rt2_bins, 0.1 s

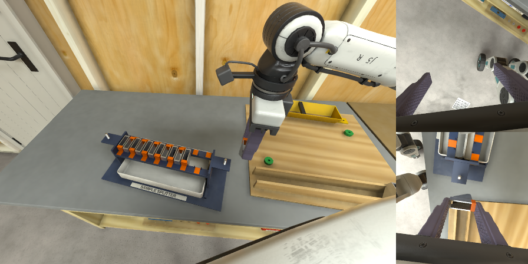R 343 -220 207, -1 0 -100, 86 -51 0, 51. L 180 449 235, 0 0 -100, 29 -96 0, 128. Base. Head -17 48. Camera 145 -23 541, 63 -20 -75, -30 -96 0

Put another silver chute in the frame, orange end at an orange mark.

0 136 145 129 128 129 127 174 128 128 128 128 128 128 0 128 128 128 128 128
